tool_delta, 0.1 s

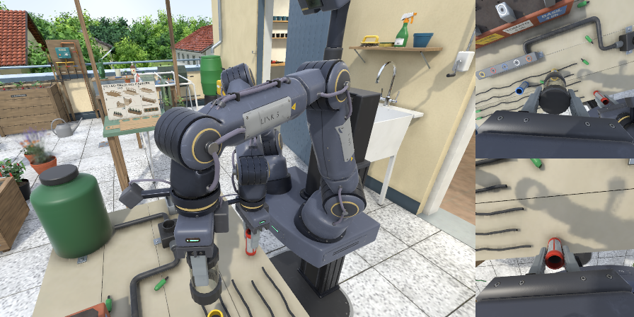R 32 508 503, 0 100 0, -42 0 91, 32. L -61 333 278, 0 100 0, -4 0 100, 51. Base. Camera 1386, -1 45 89, 100 1 0

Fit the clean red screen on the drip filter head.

R501500463500500500496 L500500500500500500488 B500500500
